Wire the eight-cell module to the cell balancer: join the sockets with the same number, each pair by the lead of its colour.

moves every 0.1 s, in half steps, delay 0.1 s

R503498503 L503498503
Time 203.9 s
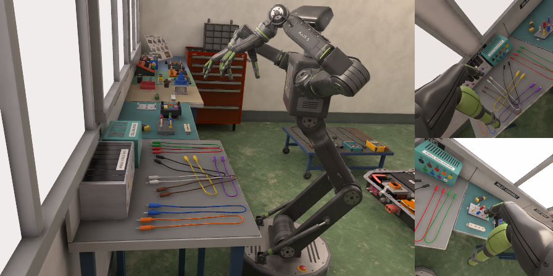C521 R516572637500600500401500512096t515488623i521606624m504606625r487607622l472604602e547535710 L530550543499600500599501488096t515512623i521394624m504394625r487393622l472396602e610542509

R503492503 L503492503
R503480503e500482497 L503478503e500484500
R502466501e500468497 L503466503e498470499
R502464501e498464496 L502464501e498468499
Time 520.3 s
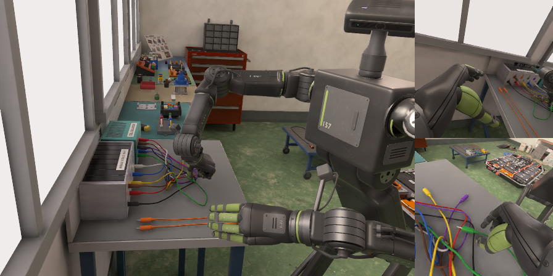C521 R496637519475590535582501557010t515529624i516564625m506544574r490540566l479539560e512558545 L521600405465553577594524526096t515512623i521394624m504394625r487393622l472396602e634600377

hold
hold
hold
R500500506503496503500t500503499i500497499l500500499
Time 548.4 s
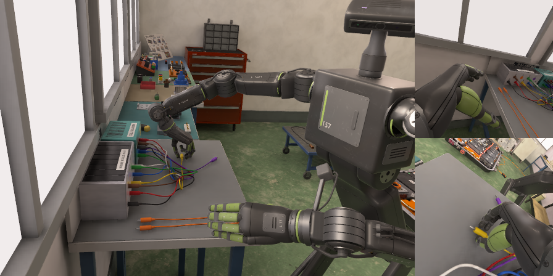C521 R481644577500600505599500512016t515532624i521562625m504564625r490540566l479539560e522567582 L521600405465553577594524526096t515512623i521394624m504394625r487393622l472396602e634600377

Rt502517496i499488495
R500502500t503521494i499488495
Rt503525491i499488495m501493497
Rt503526489
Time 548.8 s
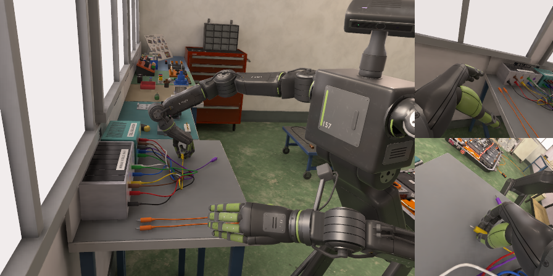C521 R481644576499600505599500512007t516537625i521559624m504560623r490540566l479539560e522567582 L521600405465553577594524526096t515512623i521394624m504394625r487393622l472396602e634600377

Ri499487495
Rt502525490
hold
hold
R501494508504498501500
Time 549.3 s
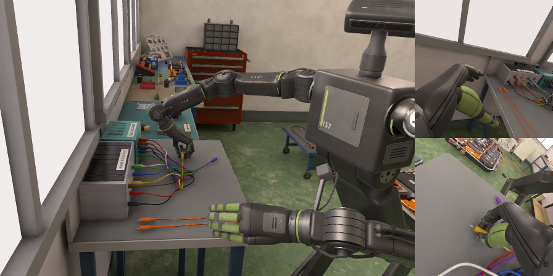C521 R481644576499600505599500512007t516538625i522560624m504561624r490540566l479539560e522567582 L521600405465553577594524526096t515512623i521394624m504394625r487393622l472396602e634600377

R497488519507494501500
R494486529507492501500
R490490536504490501500
R490492539504488501500
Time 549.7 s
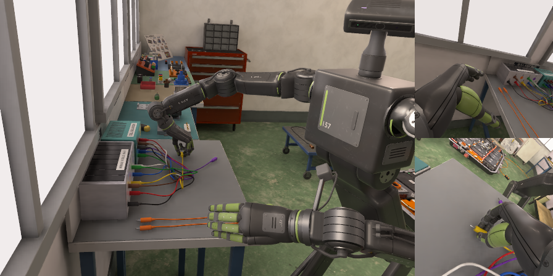C521 R480643580499600509599500516007t516538625i522560624m504561624r490540566l479539560e522566582 L521600405465553577594524526096t515512623i521394624m504394625r487393622l472396602e634600377

R489494538504486501500
R489494538504486501500
R489496538504488501500
R489496538506488502500
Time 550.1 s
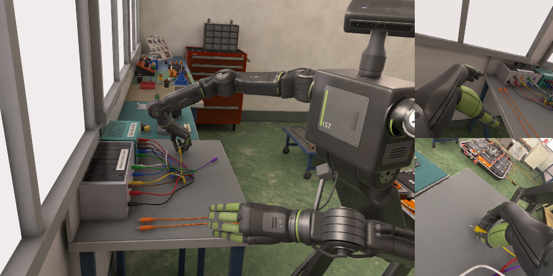C521 R477642588497599511597500525007t516538625i522560624m504561624r490540566l479539560e522567581 L521600405465553577594524526096t515512623i521394624m504394625r487393622l472396602e634600377

R489494538506488502500
R489494535503488503500
R491496529502490501500
R497496519503494500500
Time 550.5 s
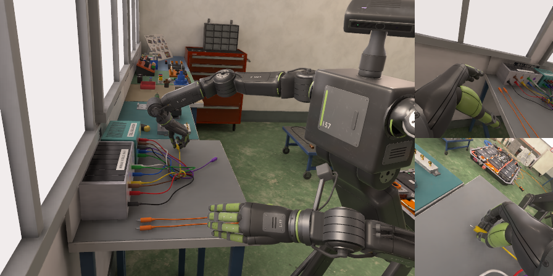C521 R474641596495599514594500534007t516538625i522560624m504561624r490540566l479539560e522567581 L521600405465553577594524526096t515512623i521394624m504394625r487393622l472396602e634600377

hold
hold
hold
R496490499503496503500
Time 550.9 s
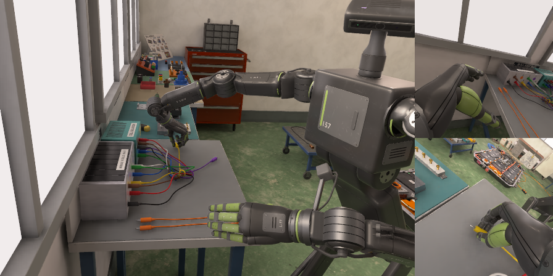C521 R473641599495599515593500536007t516538625i522560624m504561624r490540566l479539560e521567580 L521600405465553577594524526096t515512623i521394624m504394625r487393622l472396602e634600377

R487482500505492504500
R480476499506488502500
R476474498507486504500
R474472499507486504500
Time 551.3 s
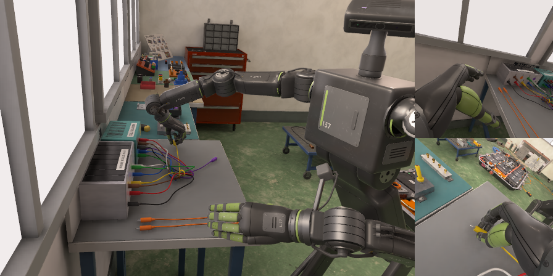C521 R469638599492598518591500542007t516538625i522560624m504561624r490540566l479539560e521566579 L521600405465553577594524526096t515512623i521394624m504394625r487393622l472396602e634600377

R475474502507486504500
R475480502507484504500
R473484501505484504500
R475486502503484503500
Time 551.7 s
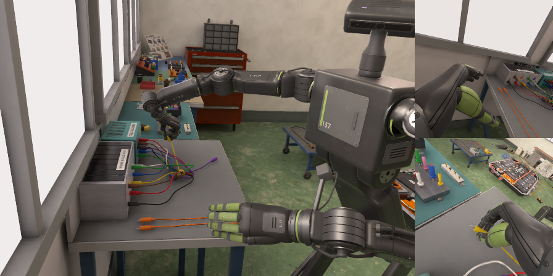C521 R463633599487597521585500552007t516538625i522560624m504561624r490540566l479539560e519564576 L521600405465553577594524526096t515512623i521394624m504394625r487393622l472396602e634600377

R473488503503482503500
R477490502503484503500
R483492501503488503500
R492494501502494501500
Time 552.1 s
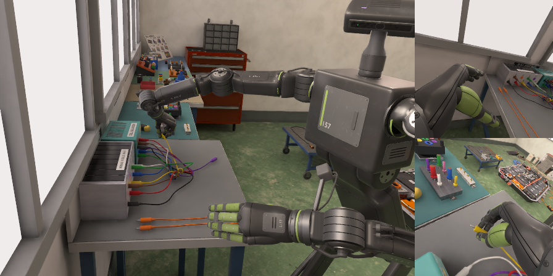C521 R457632599483596521579500562007t516538625i522560624m504561624r490540566l479539560e518564573 L521600405465553577594524526096t515512623i521394624m504394625r487393622l472396602e634600377

hold
hold
hold
hold
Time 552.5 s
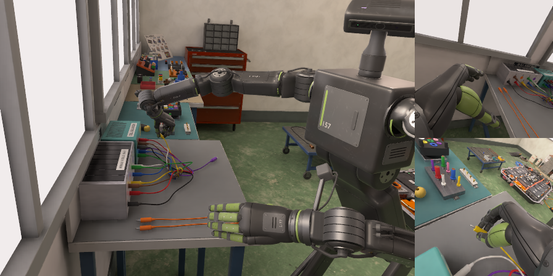C521 R456631599482596522578500563007t516538625i522560624m504561624r490540566l479539560e517564572 L521600405465553577594524526096t515512623i521394624m504394625r487393622l472396602e634600377

hold
R504498501
hold
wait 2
R503498508500498500500
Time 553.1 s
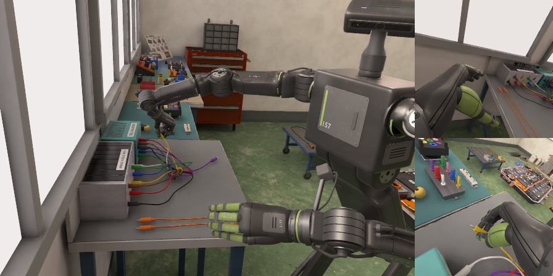C521 R456631600482596522578500563007t516538625i522560624m504561624r490540566l479539560e517564572 L521600405465553577594524526096t515512623i521394624m504394625r487393622l472396602e634600377

R504498514
R504498520500496500500
R503500521
R503500521500496500500
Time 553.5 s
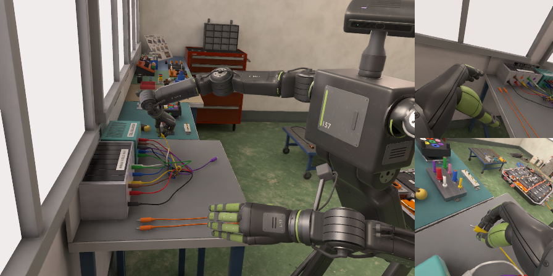C521 R456632603482596521576500564007t516538625i522560624m504561624r490540566l479539560e518564574 L521600405465553577594524526096t515512623i521394624m504394625r487393622l472396602e634600377

R504500520500496500500
R504498520502496501500
R504498517502496501500
R504498511
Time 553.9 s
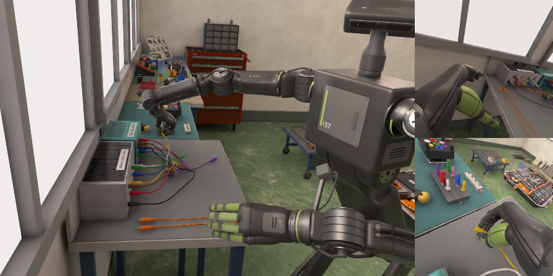C521 R456632607481596521575500566007t516538625i522560624m504561624r490540566l479539560e519564576 L521600405465553577594524526096t515512623i521394624m504394625r487393622l472396602e634600377

hold
hold
hold
R502498507500498500500
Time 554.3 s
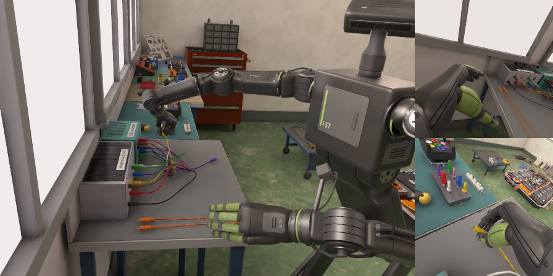C521 R457632608481596521574500567007t516538625i522560624m504561624r490540566l479539560e519564576 L521600405465553577594524526096t515512623i521394624m504394625r487393622l472396602e634600377

R501498514500496500500
R502498520502496501500
R502498520502496501500
R502498520502494501500
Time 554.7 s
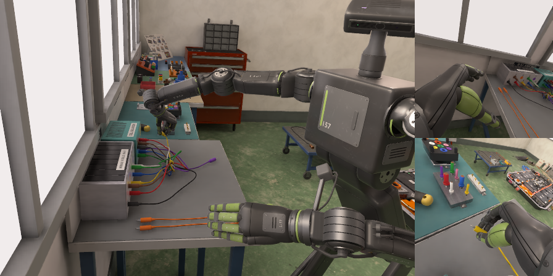C521 R456633611480596521573500569007t516538625i522560624m504561624r490540566l479539560e519564577 L521600405465553577594524526096t515512623i521394624m504394625r487393622l472396602e634600377

R500498521502494501500
R500498518502494501500
R501498517
hold
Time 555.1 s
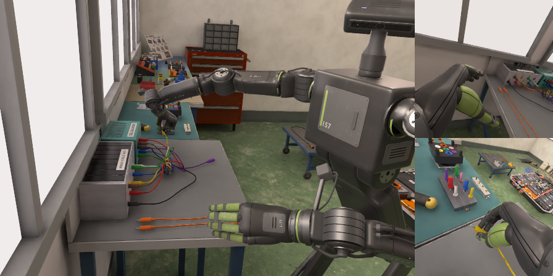C521 R456633615479596521570500572007t516538625i522560624m504560624r490540566l479539560e520565579 L521600405465553577594524526096t515512623i521394624m504394625r487393622l472396602e634600377

hold
R503498500499498502500
hold
hold
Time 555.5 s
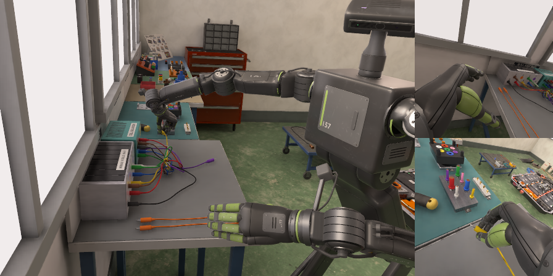C521 R456633616479596520569500572007t516538625i522560624m504560624r490540566l479539560e520565579 L521600405465553577594524526096t515512623i521394624m504394625r487393622l472396602e634600377

R504500495500494497500
R503506490497486495500
R503514481495476490500
R504518474492470488500
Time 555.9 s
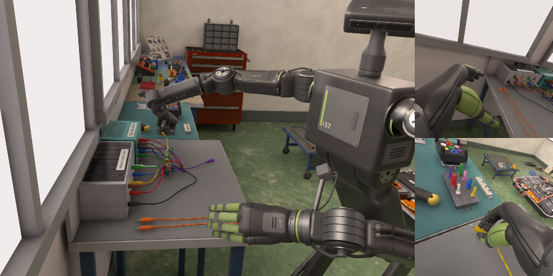C521 R456634614480596517564500577007t516538625i522560624m504560624r490540566l479539560e521564580 L521600405465553577594524526096t515512623i521394624m504394625r487393622l472396602e634600377

R503522471490466487500
R503522471490464487500
R503524471492464485500e499500502
R502522476492468485500e498500496
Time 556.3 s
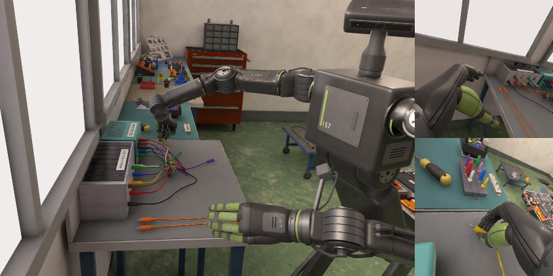C521 R456640608487599507543500590007t516538625i522560624m504560624r490540566l479539560e523564583 L521600405465553577594524526096t515512623i521394624m504394625r487393622l472396602e634600377

R503518481495474488500e497502495
R502512489497482492500
R502504494498490496500
R503500497
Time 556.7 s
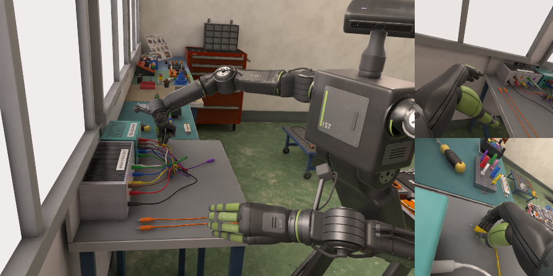C521 R457644604495600501527500596007t516538625i522560624m504560624r490540566l479539560e522564583 L521600405465553577594524526096t515512623i521394624m504394625r487393622l472396602e634600377

hold
hold
hold
hold
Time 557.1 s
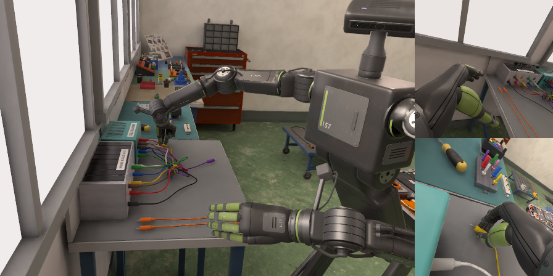C521 R457644604495600501526500597007t516538625i522560624m504560624r490540566l479539560e522564583 L521600405465553577594524526096t515512623i521394624m504394625r487393622l472396602e634600377

R501496498
hold
hold
hold
Rt501513496i500493498m500496499
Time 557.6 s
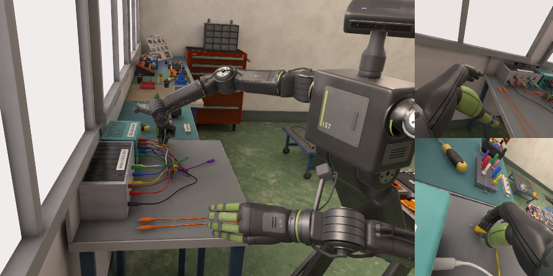C521 R456644604495600501526500597007t516538625i522560624m504560624r490540566l479539560e522564583 L521600405465553577594524526096t515512623i521394624m504394625r487393622l472396602e634600377

Rt501500500i500499500m500499500
Rt500498500i500502500m500499500
Rt499496499i500504500m500500499
Rt498490499i499508500m501489488
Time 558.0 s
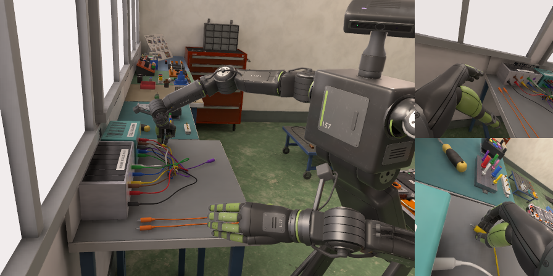C521 R456644604495600501526500597010t517536626i522561625m504560624r490540566l479539560e522564583 L521600405465553577594524526096t515512623i521394624m504394625r487393622l472396602e634600377

Rt498489499i498510501m501483474
Rt498491499i495509500m501484467
Rt499498499i495502500m501494470
Rt500501500i497496500m501500478
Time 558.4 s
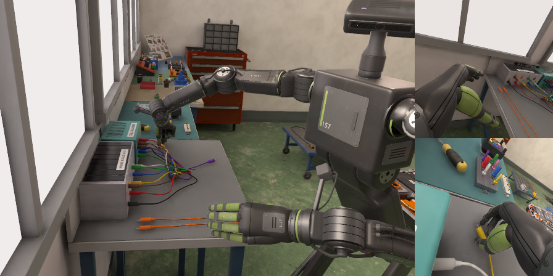C521 R456644604495600501526500597017t515525624i519572625m505543599r490540566l479539560e522564583 L521600405465553577594524526096t515512623i521394624m504394625r487393622l472396602e634600377

Ri498494500
R503494500502500504500m500500497
R506486500502500510500t500501500m500500498
R513480498504500520500
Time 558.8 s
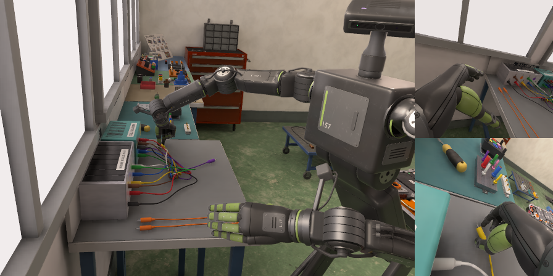C521 R456644604494600502526500597014t515526624i516568625m506543577r490540566l479539560e523564583 L521600405465553577594524526096t515512623i521394624m504394625r487393622l472396602e634600377

R518478497508502531500m500501497
R522480495511504536500
R522484493510504538500e536500544
R518488492510504532500e534506534
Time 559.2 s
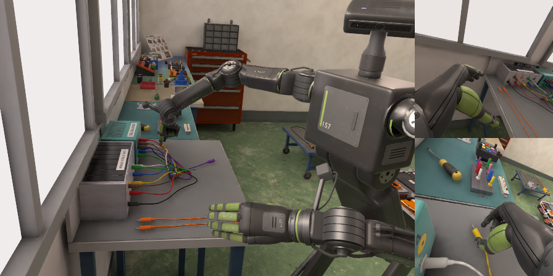C521 R459640603474596508527500596014t515527624i516567625m506543575r490540566l479539560e529559593 L521600406465553577594524526096t515512623i521394624m504394625r487393622l472396602e634600377

R514492496506502524500e519504521
R507494498503502515500
hold
R503496500502500501500
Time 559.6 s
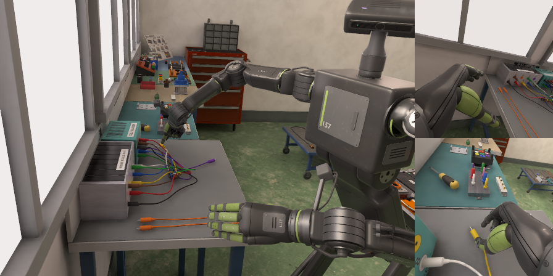C521 R460638603457589513529500596014t515527624i516567625m506543575r490540566l479539560e534560599 L521600405465553577594524526096t515512623i521394624m504394625r487393622l472396602e634600377

hold
hold
R501486498500508500500
R503476497500516500500
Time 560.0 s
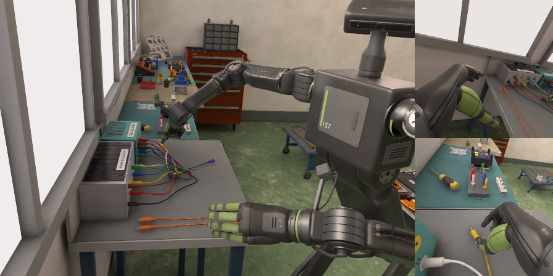C521 R461638603456589513529500596014t515527624i516567625m506543575r490540566l479539560e534560599 L521600405465553577594524526096t515512623i521394624m504394625r487393622l472396602e634600377

R501476493500526500500
R499482492500534500500
R498490490500538500500
R499496489500538500500
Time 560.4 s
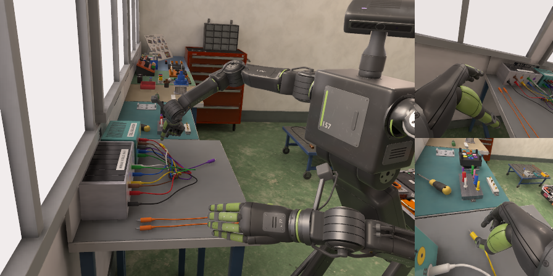C521 R460634602460589521546500589014t515527624i516567625m506543575r490540566l479539560e531559595 L521600405465553577594524526096t515512623i521394624m504394625r487393622l472396602e634600377

R501498490500538500500
R499500492500538500500
R498518493500534500500
R497534497500528500500
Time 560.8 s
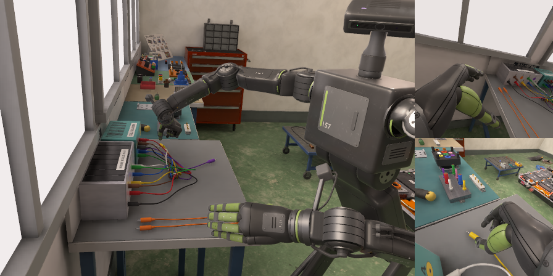C521 R460634600467589531569500572014t515527624i516567625m506543575r490540566l479539560e524562585 L521600405465553577594524526096t515512623i521394624m504394625r487393622l472396602e634600377

R497542500502518501500
R499536502502510501500
R502520501
hold
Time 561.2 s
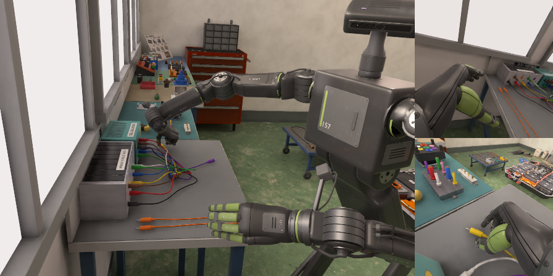C521 R459643600473589536579500561014t515527624i516567625m506543575r490540566l479539560e519569576 L520600405465553577594524526096t515512623i521394624m504394625r487393622l472396602e634600377

R504498501
hold
Rt500504500i500496500
R501502498
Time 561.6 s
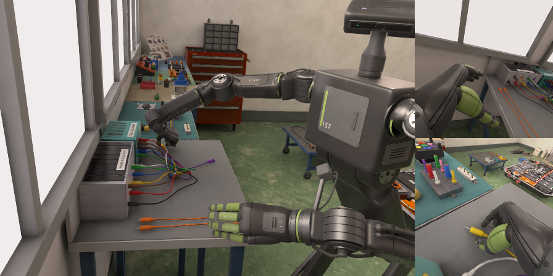C521 R459644601472589536580500561014t515527624i516567625m506543575r490540566l479539560e519570575 L521600405465553577594524526096t515512623i521394624m504394625r487393622l472396602e634600377

R501506498t500504500i500496500
R503504500t500504500i500496500
Ri500496500
R503502503t499504500i500495500
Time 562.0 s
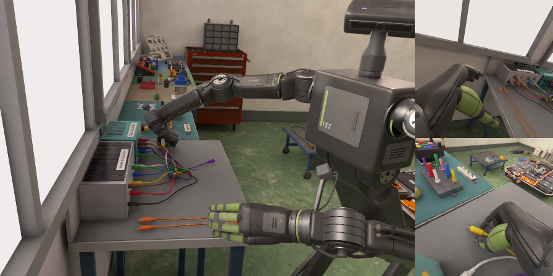C521 R459644600472589536580500561007t516531624i516562625m506543574r490540566l479539560e519570575 L521600405465553577594524526096t515512623i521394624m504394625r487393622l472396602e634600377

R503502503498502499500t498505500i500495500
Ri501495500
R503502503t499506500i500499500
R503502503t499506498i501495498
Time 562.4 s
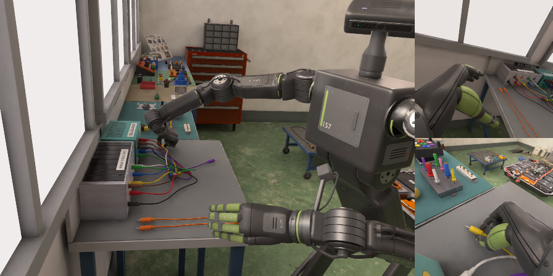C521 R459644600472589536580501560003t516532625i516558626m506543574r490540566l479539560e519570574 L521600405465553577594524526096t515512623i521394624m504394625r487393622l472396602e634600377

R503498503t500513496i502489496m500500497r500500498l500500498
R505486504501496498500t500519493i503482493r500500497l501500497
R506472502501490498500t500517494i502484494m500500497
R507466498500480500500t501510497i501490497m500500497r500500497l501501497
